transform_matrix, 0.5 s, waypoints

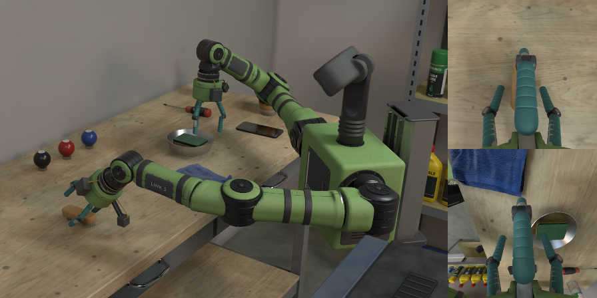R 330 -408 120, 7 7 -99, 97 -23 5, 82. L 709 -117 37, 50 -50 -71, -36 -87 35, 82. Camera 738 1475 894, -22 -89 -40, -97 23 4
right matrix: 0.229 0.971 0.071 0.330 0.969 -0.234 0.074 -0.408 0.089 0.052 -0.995 0.120; gripper: 0.082
left matrix: 0.786 -0.359 0.503 0.709 -0.078 -0.865 -0.495 -0.117 0.613 0.350 -0.708 0.037; gripper: 0.082

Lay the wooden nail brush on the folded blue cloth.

left matrix: 0.788 -0.363 0.497 0.710 -0.080 -0.861 -0.503 -0.117 0.610 0.357 -0.708 0.037; gripper: 0.032
